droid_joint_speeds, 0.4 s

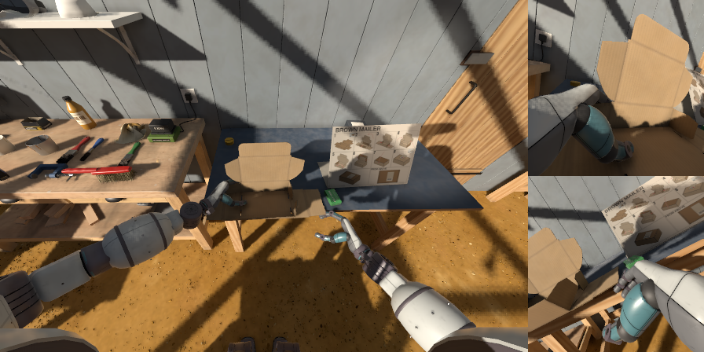R joints -9 43 -14 103 -12 11 110, 501 -258 775, 38 83 -41, 92 -34 17, 72, tips 21 11 153, 30 105 155, 5 103 154. L joints 37 51 -60 100 127 7 -27, 635 104 823, 23 -78 -59, -95 -4 -31, 68, tips 34 -19 153, 30 -110 154, 6 -104 154. Torso joints 540. Base. Head 0 49. Camera 141 0 1516, 66 0 -75, 0 -100 0

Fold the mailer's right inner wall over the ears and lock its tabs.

[-0.05, 0.12, 0.04, 0.30, 0.04, -0.23, -0.02, 0.36, 0.000, 0.000, 0.000, 0.000, 0.000, 0.000, 0.002, 0.008, 0.001, 0.00, 0.00, 0.00, 0.00, 0.00, 0.00, 0.00, 0.37, 0.000, 0.000, 0.000, 0.000, 0.000, 0.000, 0.000, 0.000, 0.000, 0.001, 0.000, 0.000, 0.000, 0.00, 0.00]
